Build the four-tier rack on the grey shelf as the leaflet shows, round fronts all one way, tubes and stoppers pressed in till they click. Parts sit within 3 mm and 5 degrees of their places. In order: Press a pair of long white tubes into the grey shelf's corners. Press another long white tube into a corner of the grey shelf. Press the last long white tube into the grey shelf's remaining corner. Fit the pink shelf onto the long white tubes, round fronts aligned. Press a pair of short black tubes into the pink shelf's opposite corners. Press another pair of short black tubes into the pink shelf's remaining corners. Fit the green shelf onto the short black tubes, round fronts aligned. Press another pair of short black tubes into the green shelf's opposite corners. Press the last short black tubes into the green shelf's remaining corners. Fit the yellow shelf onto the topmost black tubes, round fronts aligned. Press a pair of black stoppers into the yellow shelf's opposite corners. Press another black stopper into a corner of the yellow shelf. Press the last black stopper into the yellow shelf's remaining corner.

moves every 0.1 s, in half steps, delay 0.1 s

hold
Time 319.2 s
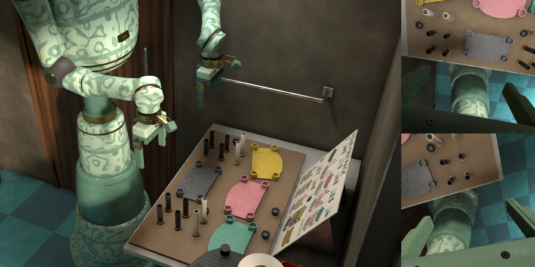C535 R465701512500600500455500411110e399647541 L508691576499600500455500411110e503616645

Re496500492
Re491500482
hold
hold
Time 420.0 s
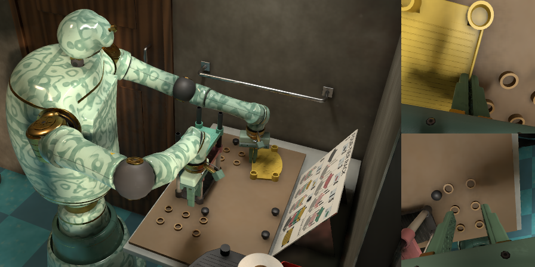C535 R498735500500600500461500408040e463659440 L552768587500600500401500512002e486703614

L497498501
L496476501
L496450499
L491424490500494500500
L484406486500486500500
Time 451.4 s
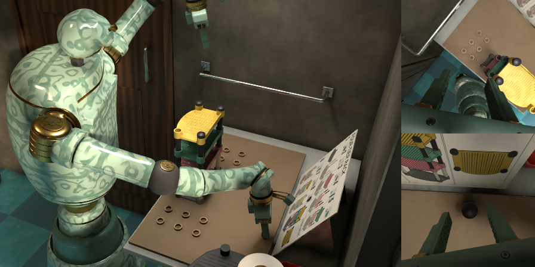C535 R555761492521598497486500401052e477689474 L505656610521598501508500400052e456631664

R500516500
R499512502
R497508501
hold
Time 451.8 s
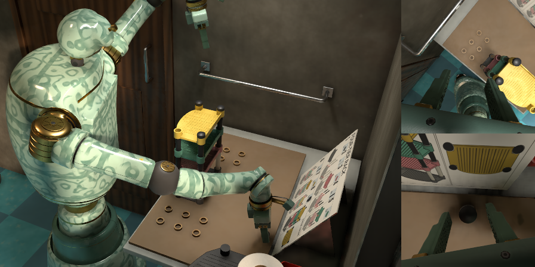C535 R555765492521598497486500401052e476691476 L505656610521598501508500400052e456631664

R500500500
hold
R500498500500500500460
R498498499500500500460
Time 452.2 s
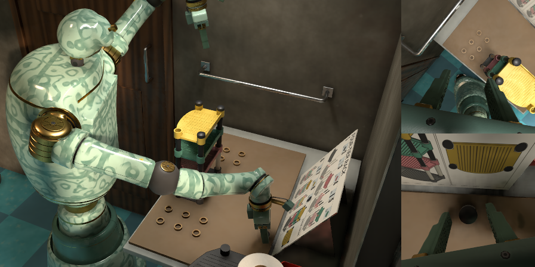C535 R555765492521598497486500401052e476692477 L505656610521598501508500400052e456631664

R498498499500500500469
hold
hold
hold
R497474501
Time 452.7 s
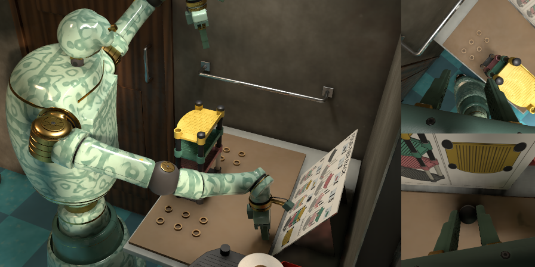C535 R555765492521598497486500401025e476692477 L505656610521598501508500400052e456631664

R492448506e501468456
R475430517e496454439
R457420525e493450436
R446416532
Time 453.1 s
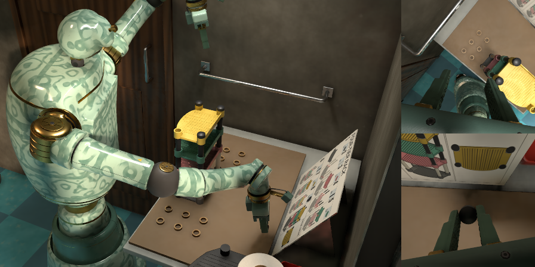C535 R553756494521598497486500401025e476686468 L505656610521598501507500400052e456631664

R443418535
R444418538499500502500
R444418538
R443418537
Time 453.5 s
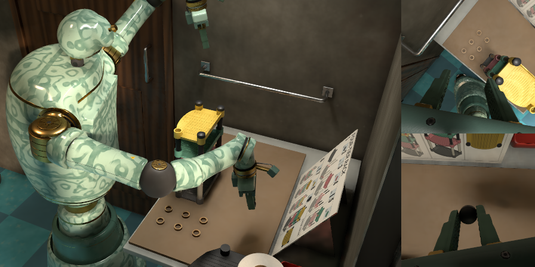C535 R541738501522598497486500401025e474675458 L505656610521598501508500400052e456631664

R443416535
R444418538
R444418538500500500500
R443418537
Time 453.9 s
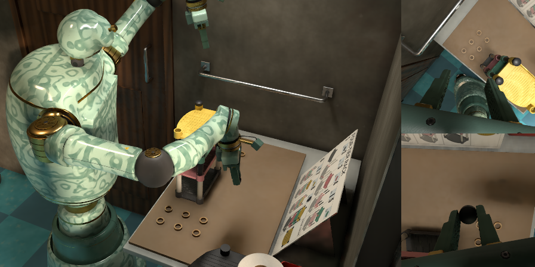C535 R529720510521598497486500401025e473662455 L505656610521598501508500400052e456631664

R443418537
R444418538
R442420539
R439422540
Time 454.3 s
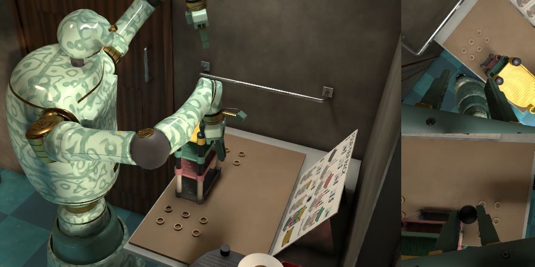C535 R517702518522598497486500401025e471649456 L505656610521598501508500400052e456631664

R436428543499500502500
R428450549
R420472555
R416492558
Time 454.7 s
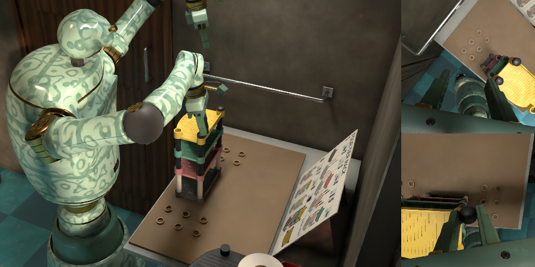C535 R503687527521598497487500401026e468635461 L505656610521598501508500400052e456631664

R421506555
R439518540
R462522525
R481516512
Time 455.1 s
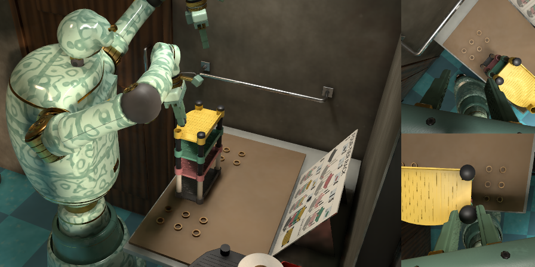C535 R487688539521598497486500401026e467628469 L505656610521598501508500400052e456631664

hold
hold
hold
R499508504
